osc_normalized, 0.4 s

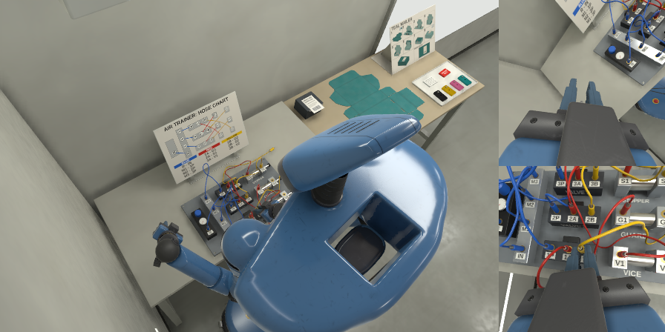R 322 -102 84, 61 8 -79, 13 -99 0, 12. L 432 283 306, 60 -31 -74, -79 -37 -49, 22. Base. Camera -129 447 1586, 37 -38 -85, -68 -74 4

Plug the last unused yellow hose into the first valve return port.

[-0.005, -0.017, -0.036, 0.006, -0.030, 0.000, 1.00, 0.000, 0.000, 0.000, 0.000, 0.000, 0.000, 0.54, 0.000, 0.000, 0.000]
